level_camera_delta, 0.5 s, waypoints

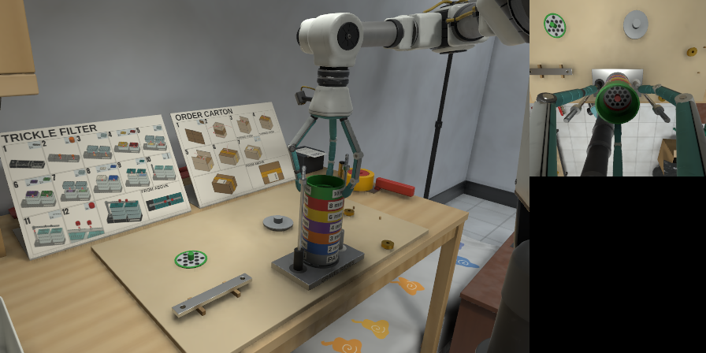R 131 280 748, 0 100 0, 98 0 20, 91, tips 0 -52 199, 45 26 199, -45 26 199. Base. Camera 1301, 1 33 94, 100 -2 0

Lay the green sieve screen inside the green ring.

R485464515500500500484t500510500i492495500m508495500 B500500500
